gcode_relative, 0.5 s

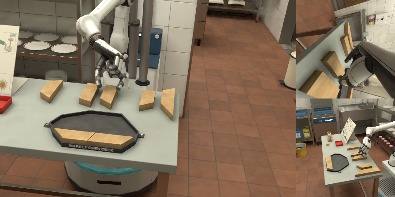R 540 10 64, 67 -6 -74, 9 100 0, 38, tips 21 26 177, 21 108 178, 9 62 105, -14 57 93, -30 56 85. Base. Camera 1934 143 730, -89 2 -46, -1 100 7

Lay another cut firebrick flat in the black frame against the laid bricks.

G91 G1 X1.1 Y-1.0 Z-21.0 A0.0 B0.0 C0.5 S38.3
